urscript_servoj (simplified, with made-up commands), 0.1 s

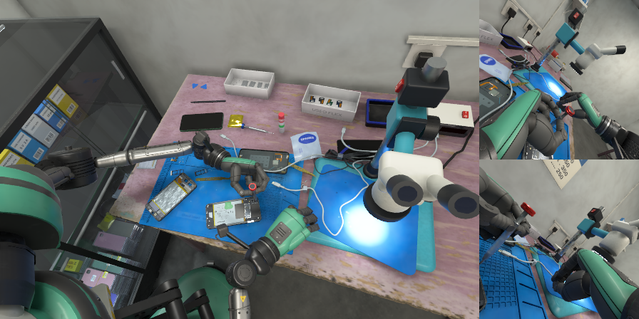R joints 28 13 -63 97 -42 -53 67, 514 85 49, 61 10 -79, 76 24 61, 0, tips 14 39 124, 21 48 125, 4 50 125, -12 51 122, -28 53 109. L joints 5 49 -18 90 139 -52 -18, 437 181 82, -20 -97 -16, -98 21 1, 0, tips 19 -37 106, 19 -53 107, 6 -46 62, -10 -43 56, -22 -42 51. Torso joints 246. Camera 362 -77 694, 13 52 -84, 88 -45 -15
right: servoj([0.4868, 0.2288, -1.0971, 1.6962, -0.7344, -0.9295, 1.1745])
right: rq_move(255)
right: set_thumb([0.014, 0.039, 0.124])
right: set_index([0.021, 0.048, 0.125])
right: set_middle([0.004, 0.050, 0.125])
right: set_ring([-0.012, 0.051, 0.122])
right: set_little([-0.028, 0.053, 0.109])
left: servoj([0.0890, 0.8532, -0.3082, 1.5687, 2.4311, -0.9103, -0.3219])
left: rq_move(255)
left: set_thumb([0.019, -0.037, 0.106])
left: set_index([0.019, -0.053, 0.107])
left: set_middle([0.006, -0.046, 0.062])
left: set_ring([-0.010, -0.043, 0.056])
left: set_little([-0.022, -0.042, 0.051])
set_torso([0.246])

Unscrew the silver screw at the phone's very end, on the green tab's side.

right: servoj([0.4877, 0.2277, -1.0969, 1.6951, -0.7336, -0.9298, 1.1735])
right: rq_move(254)
right: set_thumb([0.015, 0.042, 0.123])
right: set_index([0.022, 0.051, 0.125])
left: servoj([-0.0329, 0.8365, -0.2368, 1.6566, 2.4498, -0.7652, -0.3383])
left: rq_move(253)
left: set_thumb([0.020, -0.052, 0.098])
left: set_index([0.022, -0.039, 0.097])
left: set_middle([0.006, -0.045, 0.063])
left: set_ring([-0.011, -0.043, 0.056])
